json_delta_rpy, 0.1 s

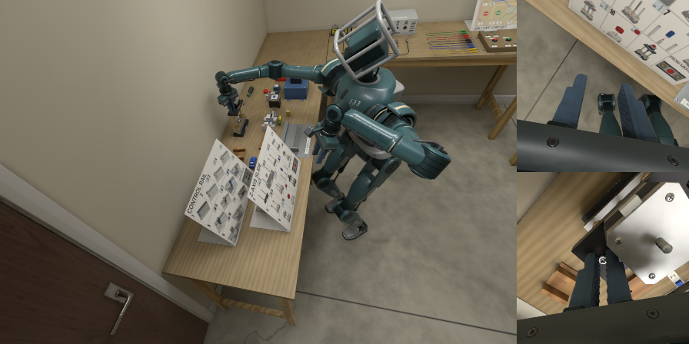R 563 -448 1013, -2 -4 -100, -90 -44 4, 9. L 381 217 1160, 30 -6 -95, -19 -98 0, 35. Base. Camera 717 807 1912, -11 -64 -76, -92 35 -16

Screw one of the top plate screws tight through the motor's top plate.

{"right": {"position": {"x": -0.3, "y": -0.3, "z": -0.1}, "rotation": {"roll": -0.3, "pitch": -0.3, "yaw": -11.4}, "grip": 0.00}}
